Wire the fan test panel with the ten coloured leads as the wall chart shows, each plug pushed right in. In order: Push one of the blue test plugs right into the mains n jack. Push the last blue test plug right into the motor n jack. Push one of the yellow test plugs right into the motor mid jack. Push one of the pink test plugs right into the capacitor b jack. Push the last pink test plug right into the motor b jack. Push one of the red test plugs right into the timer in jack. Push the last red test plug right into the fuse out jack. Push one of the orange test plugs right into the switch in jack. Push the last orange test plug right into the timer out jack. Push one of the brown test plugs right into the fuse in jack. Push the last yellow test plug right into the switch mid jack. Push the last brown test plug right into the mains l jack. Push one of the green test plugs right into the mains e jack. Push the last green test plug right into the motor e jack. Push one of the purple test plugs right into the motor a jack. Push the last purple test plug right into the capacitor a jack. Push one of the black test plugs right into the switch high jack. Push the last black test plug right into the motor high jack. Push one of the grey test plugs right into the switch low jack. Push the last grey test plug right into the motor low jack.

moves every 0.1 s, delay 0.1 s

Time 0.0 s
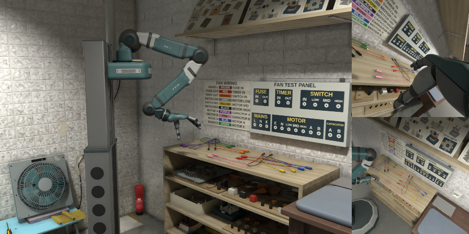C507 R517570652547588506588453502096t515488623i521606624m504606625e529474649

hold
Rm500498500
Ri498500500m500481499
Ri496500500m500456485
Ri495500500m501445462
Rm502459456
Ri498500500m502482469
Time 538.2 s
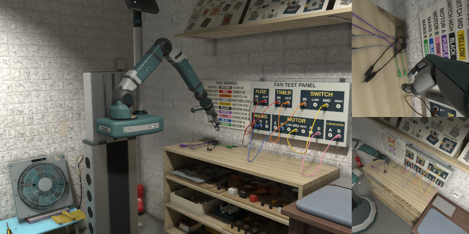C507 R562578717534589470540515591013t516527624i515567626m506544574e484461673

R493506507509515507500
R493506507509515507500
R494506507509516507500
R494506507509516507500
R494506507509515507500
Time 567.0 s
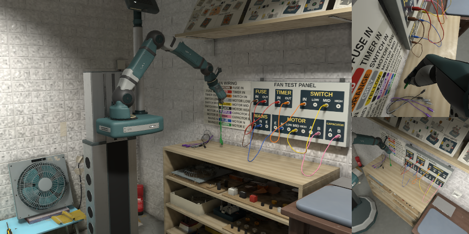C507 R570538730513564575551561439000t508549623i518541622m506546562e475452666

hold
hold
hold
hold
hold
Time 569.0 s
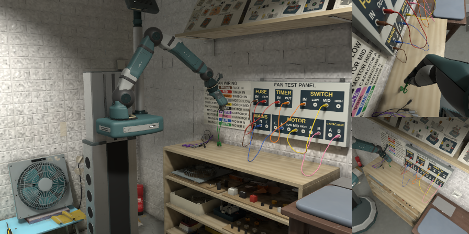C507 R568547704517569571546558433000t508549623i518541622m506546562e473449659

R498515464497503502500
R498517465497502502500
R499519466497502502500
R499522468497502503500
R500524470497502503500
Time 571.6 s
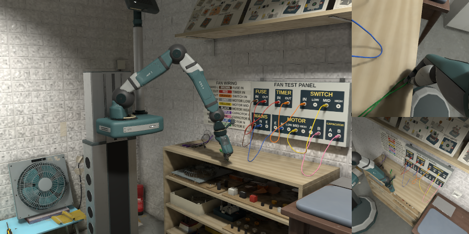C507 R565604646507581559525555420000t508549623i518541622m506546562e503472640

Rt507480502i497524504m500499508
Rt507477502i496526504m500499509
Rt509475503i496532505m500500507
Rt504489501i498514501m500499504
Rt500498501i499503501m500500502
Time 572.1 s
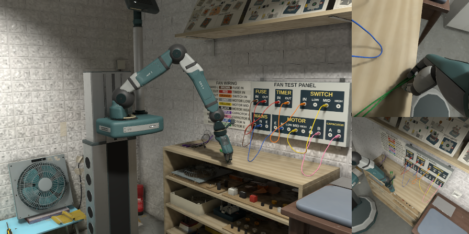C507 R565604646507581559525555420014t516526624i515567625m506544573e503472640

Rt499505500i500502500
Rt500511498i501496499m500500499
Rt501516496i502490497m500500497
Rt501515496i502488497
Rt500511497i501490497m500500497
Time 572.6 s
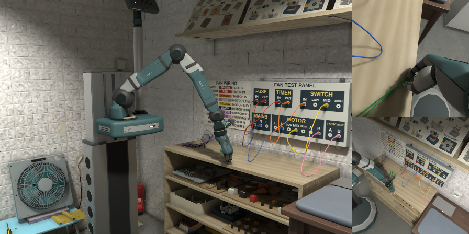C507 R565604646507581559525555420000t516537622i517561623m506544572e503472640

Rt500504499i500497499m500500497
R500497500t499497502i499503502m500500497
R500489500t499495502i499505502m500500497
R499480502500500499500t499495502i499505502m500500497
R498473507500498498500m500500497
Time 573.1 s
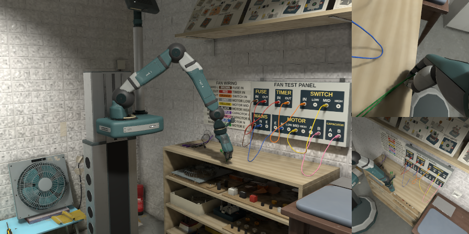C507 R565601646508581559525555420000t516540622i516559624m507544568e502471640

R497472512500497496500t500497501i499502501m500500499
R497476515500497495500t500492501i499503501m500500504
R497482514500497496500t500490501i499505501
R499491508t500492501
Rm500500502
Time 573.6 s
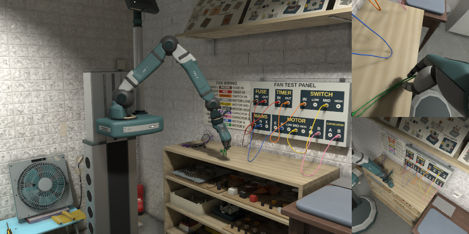C507 R564588652510580559532553422009t515530624i515565625m507544570e493462643

R500500501m500500502
R500500500m500500502
Rm499500502
R500498499t500497500i500503500m499500502
R500490500m500500502
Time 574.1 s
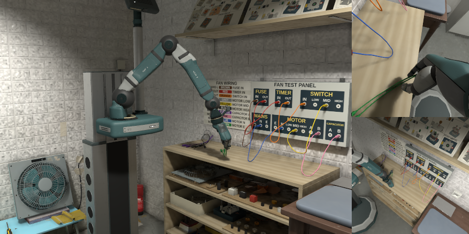C507 R564588652510580559532553422012t515527624i515567625m506543572e493461643

R500481502500500499500
R500474508500498496500m500500501
R500472514500497492500
R500476517500496491500
R500483516500497492500
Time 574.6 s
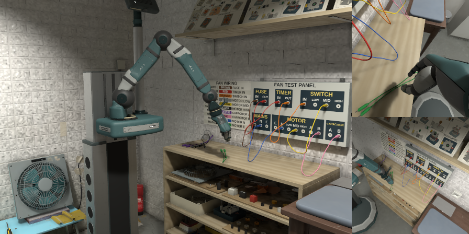C507 R564577656515579559539550423016t515525624i515569625m506543574e486455645

R500491510500498495500
hold
hold
hold
hold
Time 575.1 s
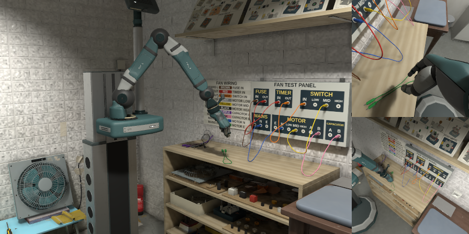C507 R564573659518578560544548424016t515525624i515569625m506543574e482453646

hold
R495501509500498497500t500501500i500499500
R490502520500494493500t501508498i501492498m500500499
R485503530500491490500t500502500i500497500m500501500
R482505538501489488500t501509498i501491498m500500499
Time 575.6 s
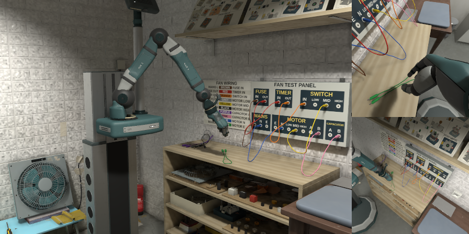C507 R562574665520577561552545427011t515529623i516565625m506543574e481452648

R480506542501488487500t500497501i500503501m500500501
R479505544502488487500t501507498i501493498m500500499
R478505545502487487500t499496501i499504501m500500501
R478506545502487486500
R478506545503487486500
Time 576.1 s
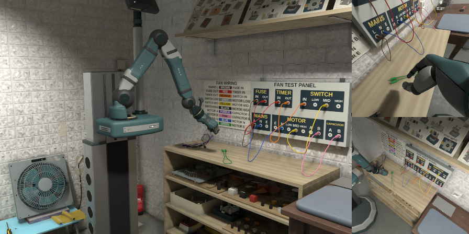C507 R551577688523570567576530442007t516531623i516563625m506544574e480453656

R479506545504487487500
R479506545504487487500
R478506545505487487500
R478506544506488487500
R480505542506488488500
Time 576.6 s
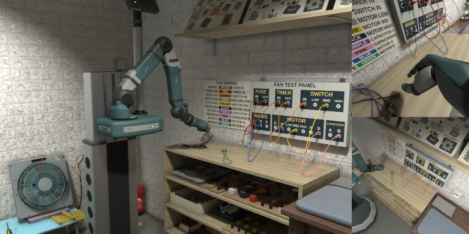C507 R540579711522560577593512464012t515528624i515566625m506544575e485460669

R483504536505490490500
R486504528504492492500
R491502515
R497501505
R499500501
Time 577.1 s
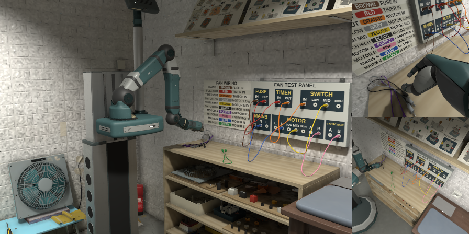C507 R533581725519552583597500478012t515528624i515566625m506544575e488469681

hold
hold
R500500500500500499500
B504500500
B514500501
B529500503
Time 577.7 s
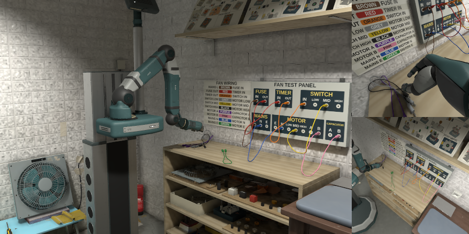C507 R533581725519552583598500478012t515528624i515566625m506544575e488469681

B543500505
B552500506
B557500506
B557500506
B551500506
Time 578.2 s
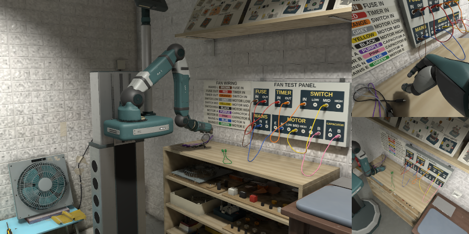C507 R547581709518552584598500479012t515528624i515566625m506544575e503469664

B541500505
R498499502500500500500 B529500504
B514500502
hold
R499500501
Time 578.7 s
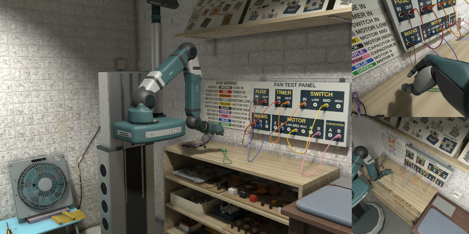C507 R559581696516551584598500481012t515528624i515566625m506544575e515469651

hold
hold
hold
hold
hold
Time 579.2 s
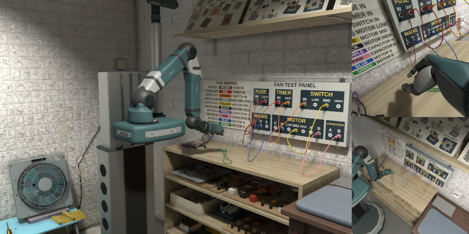C507 R559581696517552584598500481012t515528624i515566625m506544575e515469651

hold
R507510499500501500500
R515522499500502500500
R520532498500503500500
R519537497500503500500
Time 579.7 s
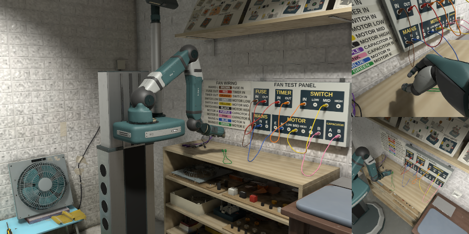C507 R562586696518552584598500479012t515528624i515566625m506544575e518473652

R511533497
R504526498
R501514499
hold
R500500499
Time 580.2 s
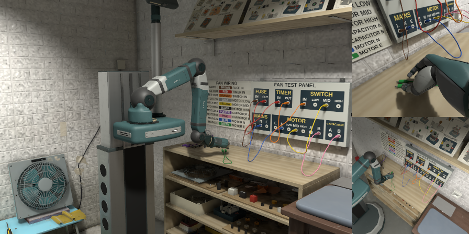C507 R567601695520551583597500477012t515528624i515566625m506544575e526488656

hold
R501500500t500505500i500496500
R504502504
R509503509i500495500
R511504511t500504500i500495500
R511505511i500495500
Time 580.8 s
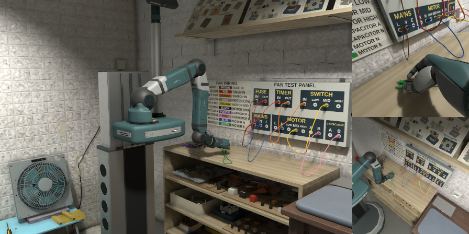C507 R569602697520551583597500477006t515532624i515562625m506544575e527489656

R508506508500500500500t500504500i501495500
R505507505t500504500i501495500
R503505502500500500500t500504500i501495500
Rt500501500i500501500
R500501500
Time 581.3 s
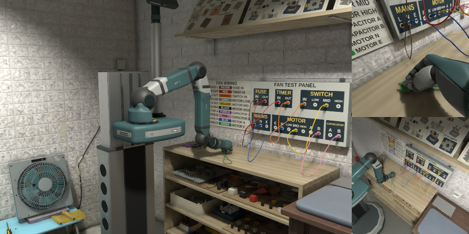C507 R573605701519551584597500477000t515537624i516555626m506544575e528493657

R500502500t500496500i499505500
R500503500
R500503500t499494500i499505500
R500503500t498493501
R500503500t499492500i500505500
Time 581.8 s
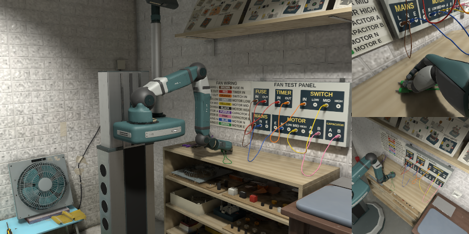C507 R573606701519551584597500477002t516534624i516559626m506544575e528494658

R500503499i500504500
R499503499t499493500i500504500
R499503500
R500502500t498496500
Ri499502500
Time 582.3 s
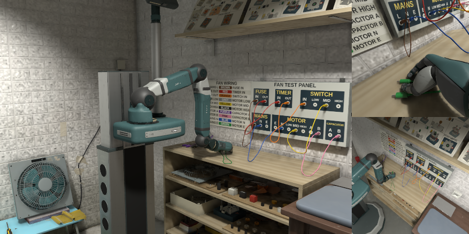C507 R573607701519551584597500477013t516526624i516565625m506544575e528495658

hold
Rt497499500
Ri499502500
hold
Rt499504500i500496500
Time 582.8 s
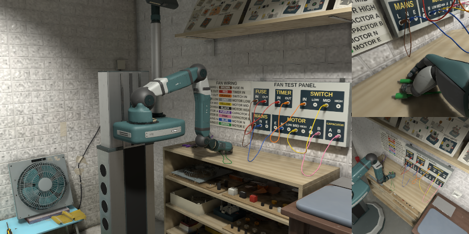C507 R573607701519551584597500477014t516525624i515565625m506544575e528495658

hold
Rt499504500
Rt499504500i500495500
Rt499504500i500495500
Rt499504500i500495500
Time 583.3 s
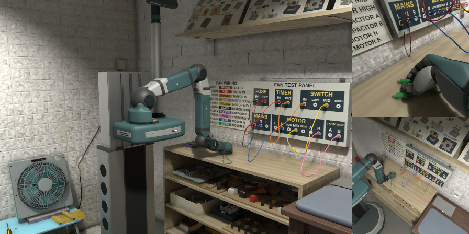C507 R573607701520551584597500477008t516529624i515562626m506544575e528495658

Rt499504500i501494500
Rt499504500i501494500
Rt499505500i501493500
Rt499504499i500495498m500500499
Rt499509497i501490496m500500497
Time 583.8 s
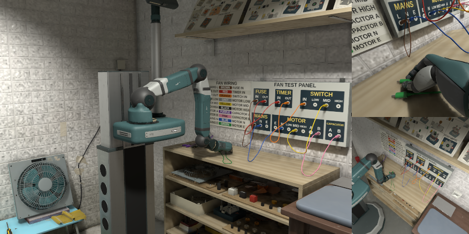C507 R573607701520551584597500477002t516533625i516557627m506544575e528495658

Rt500514495i502485494
Rt500515495m500500497
Rt500516495i503485494m500500497
Rm500500497
Rt500515495m500500497
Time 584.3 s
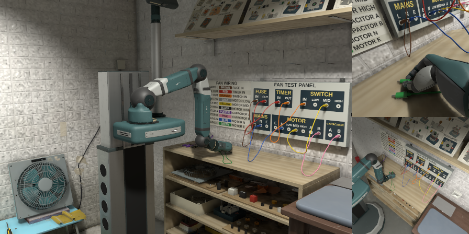C507 R573607701520551584597500477000t516534624i516555626m506544571e528495658

hold
Rm500500497
R499499497
R498495491500501500500m500500497
R497489487500502500500t500513496i501487495m500500497
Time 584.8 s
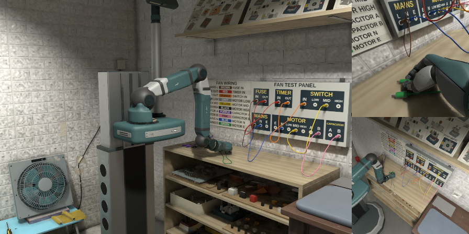C507 R573607701520551584597500477000t516534624i517555626m506544566e528495658

R497482488t501509497i500492497
R498484492500501500500t502507498i500493498m500501498
R499492496m500501500
Ri501493498
hold
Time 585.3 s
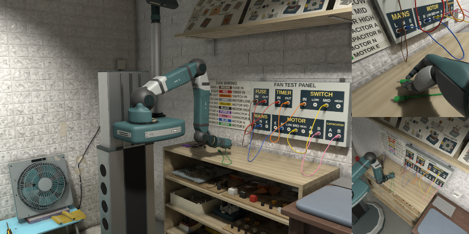C507 R572601696522552583597500475001t516534624i516555626m506545563e527488655

hold
R500495497503502502500
R500490494506504505500
R499485491509507507500
R499481489511508509500
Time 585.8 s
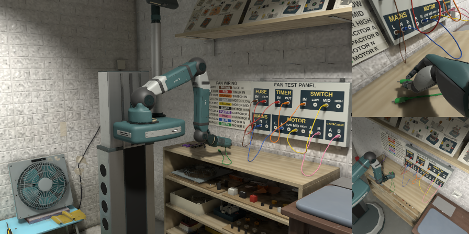C507 R572599694523549584596505472001t516534624i516556626m506545564e527487654

R500479488512509510500
R500479488513510511500
R500479486513510511500
R500480484511510511500
R501481481510511511500
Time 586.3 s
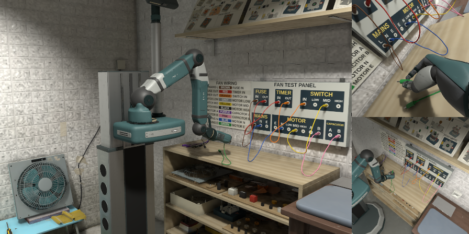C507 R572587688530534589586530460001t516534624i516556626m506545564e523476648

R502483478509511512500
R502484476508512512500
R502484474507512512500
R504484474507513512500
R505485475507513512500t502509497i501492497
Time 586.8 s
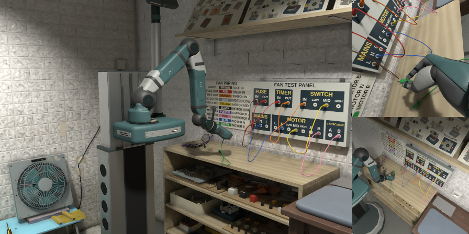C507 R573578676543527586567555450001t516534624i516556626m506545564e516463639

R504485474507514512500t502508498
R504485472507514512500t501509497
R511486468505515510500t501510497i501490497m500500499
R520487464504515508500t501512496i502489496
R529489463503514505500t501513496i502487495
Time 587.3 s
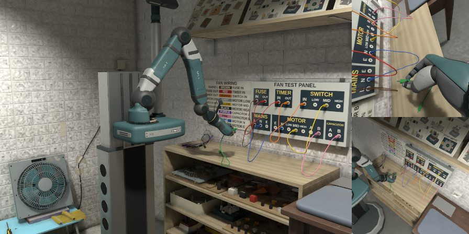C507 R577570661558527577539573444001t516534624i516556626m506545564e506453628

R535492465500511503500t502515495i503486494
R540494476494503502500t502516495i503485494
R543496490489496502500
R540497501487490502500
R536498508487488502500
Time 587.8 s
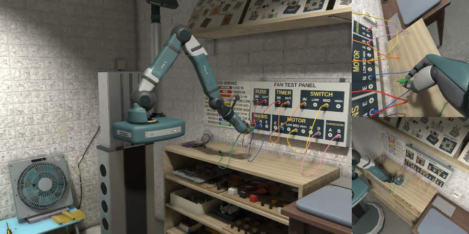C507 R596566647565535568528572437000t516534624i517555626m506545563e508453622

R536499516488487501500t502513496i501487495
R539500522490487500500t502509497i500491497
R540502528494491500500t502508498i500492498
R537504532498494500500t501510497i501490497
R531504529500496500500t501511497i502488496
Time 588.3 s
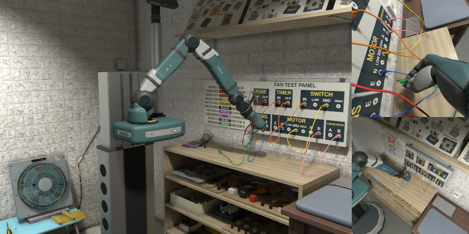C507 R616566657548550572541560431001t517534624i516556626m506545563e518460625

R524505523t501513496i502487495
R516504515501499499500t501514495i502486494
R509504508500499499500t501513496i502488495
Rt501509498i501493498
R501500500t499507498i501492497
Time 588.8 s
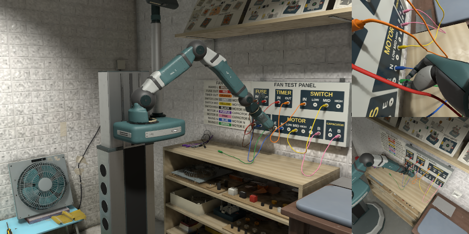C507 R628569668545550574544560433001t517534624i516555626m506545563e526469630

hold
Ri502491497m500500501
Rt500508498
hold
R501499501500500499500
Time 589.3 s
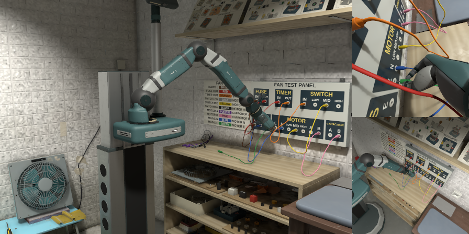C507 R628569669545550574544560433001t515534625i517555626m506545564e526469630

R502499502501500498500t500507498
R502500503m500499501
R502500503500499499500i500492498
R502499502
R502499501
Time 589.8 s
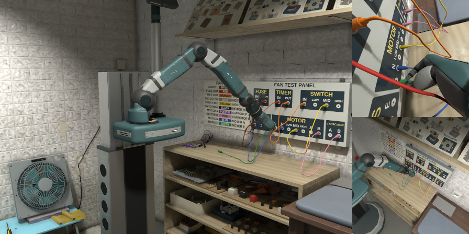C507 R629569670545549575546559434001t515534625i517555626m506544564e526470631

R502500501
R502500502
Rt501508498m500500501
Rt502509498i502490497
Rt502510497i502489496m500501499
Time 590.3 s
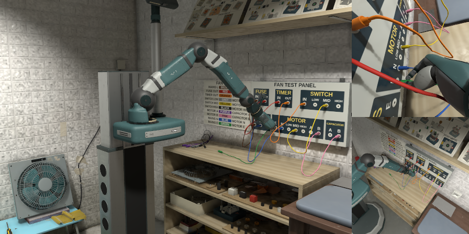C507 R630569670545549575546559434001t513534624i516555626m506544565e527471631

Rt502512497i502488496
R500499500t503514496i502486495m500501498
R498499499i502485495
R497500497i503486495
R496500496t502510497i502489496m500500499
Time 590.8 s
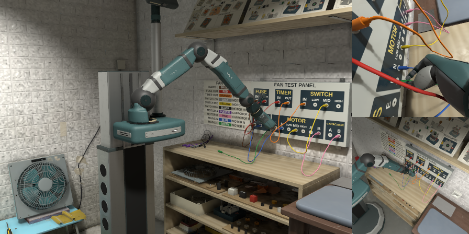C507 R630569670545549575546559434000t514534625i516555626m506545563e526470631

R496500497t502508498i501492497m500499500
Rm500499501
Rm500499502
Rm500500502
hold
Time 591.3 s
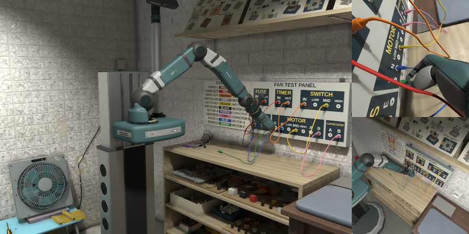C507 R628569669545549575546559434001t514534625i516555626m506544564e526469630

hold
hold
R502499499502504506500
R503498499503507511500
R502499500502505508500
hold
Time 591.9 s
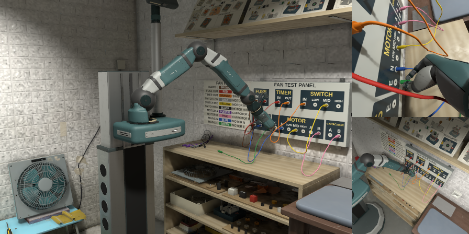C507 R629568669545551573536564433001t514534625i516555626m506544565e526470630

R501500501
R502500501
R503500502
R502499502
R502499502
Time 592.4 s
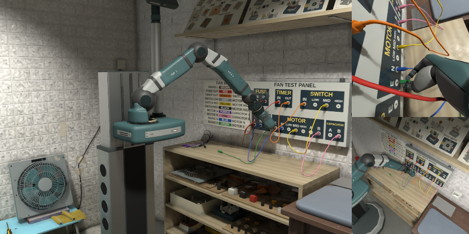C507 R630569669545551573535565433001t514534625i516555626m506544565e527471631

hold
hold
R501500500
hold
hold
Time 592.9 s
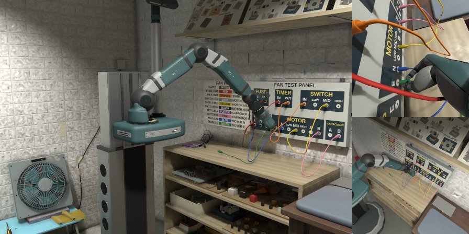C507 R631568670545551573535565433001t514534625i516555626m506544565e527471631

R501500501
hold
R502500501499499500500t502509498i501491497
R502500502t502510498i502489497
R502500502500500500500t502511497i502488496m500500499
Rt503512496i502486495m500500498
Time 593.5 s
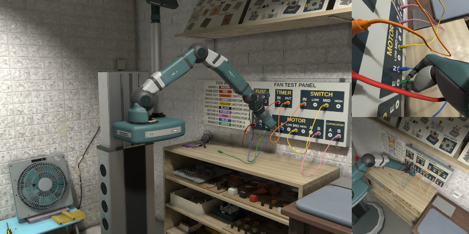C507 R631568670544552573536564432000t513534625i516555626m506544565e527471631

Rt503514496i502485495
R502500501t504515495i503484494
hold
Rm500501499
Rt503516495i502483493
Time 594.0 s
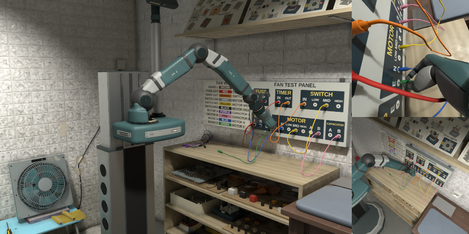C507 R631568670545552573536565433000t513535624i517554626m507544563e527471631

R502500502i502482493
R502500503t504517495
R502500503
R503500503
Rt503509497i502491496
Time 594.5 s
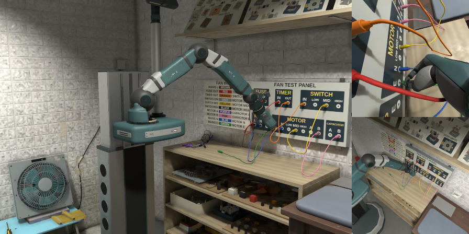C507 R632568671545551573536565433000t513540623i517549625m507545562e527472631

Rt503504499i501496499m500499501
hold
Rt502504499i500495498m500499501
Rt502505499i501494498m500500501
Ri501494498m500500501
